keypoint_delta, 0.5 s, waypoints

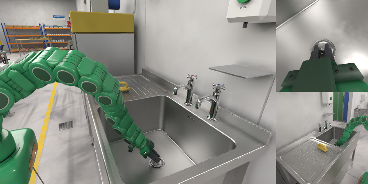R 108 669 654, 66 75 -3, -5 0 -100, 20. Camera 704, 0 37 93, 100 0 0

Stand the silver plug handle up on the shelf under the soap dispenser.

R500471499500499481502499519
